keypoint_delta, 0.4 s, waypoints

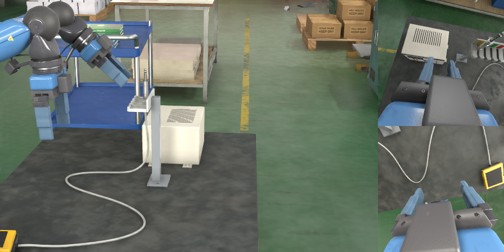R -291 433 1306, 7 100 -1, -15 0 -99, 94. L -167 392 1582, 71 70 -6, -9 2 -100, 37. Camera 614, 0 31 95, 100 0 0

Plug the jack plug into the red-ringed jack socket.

R500500500 L467521393551422497549424497
